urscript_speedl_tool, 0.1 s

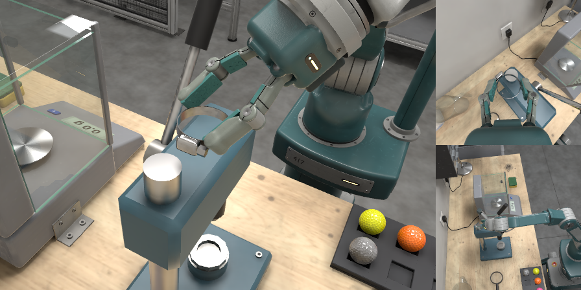R 6 206 250, -70 65 -30, -40 0 92, 41. Camera 597, 5 68 73, 100 -8 0

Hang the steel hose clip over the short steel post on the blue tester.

speedl(in_tool([0.021, 0.015, 0.065, 0.00, 0.00, 0.00]), a=5)
rq_move(142)
